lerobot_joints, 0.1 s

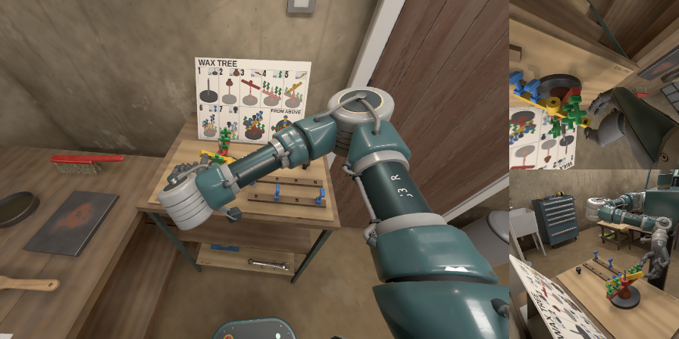R joints 95 10 -104 121 30 -86 -32, 503 112 994, 99 -16 -7, 4 59 -80, 29, tips 15 25 124, 24 69 125, 6 69 126, -10 40 66, -21 39 59. Torso joints 655. Camera 132 -7 1374, 66 -5 -75, -8 -100 0
{"j1.pos": 94.6, "j2.pos": 10.1, "j3.pos": -103.9, "j4.pos": 120.7, "j5.pos": 29.9, "j6.pos": -86.4, "j7.pos": -31.7, "grip.pos": 31, "thumb_x.pos": 14.6, "thumb_y.pos": 24.9, "thumb_z.pos": 124.5, "index_x.pos": 23.8, "index_y.pos": 69.4, "index_z.pos": 125.1, "middle_x.pos": 6.1, "middle_y.pos": 69.4, "middle_z.pos": 125.6, "ring_x.pos": -9.8, "ring_y.pos": 39.9, "ring_z.pos": 66.4, "little_x.pos": -21.4, "little_y.pos": 38.7, "little_z.pos": 59.2, "t1.pos": 654.9}

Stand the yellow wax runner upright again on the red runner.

{"j1.pos": 94.5, "j2.pos": 11.0, "j3.pos": -104.2, "j4.pos": 119.1, "j5.pos": 29.7, "j6.pos": -84.3, "j7.pos": -33.0, "grip.pos": 31, "thumb_x.pos": 14.7, "thumb_y.pos": 24.8, "thumb_z.pos": 124.5, "index_x.pos": 23.8, "index_y.pos": 69.5, "index_z.pos": 125.0, "middle_x.pos": 6.1, "middle_y.pos": 69.4, "middle_z.pos": 125.6, "ring_x.pos": -9.9, "ring_y.pos": 40.0, "ring_z.pos": 66.4, "little_x.pos": -21.2, "little_y.pos": 38.6, "little_z.pos": 59.1, "t1.pos": 654.9}
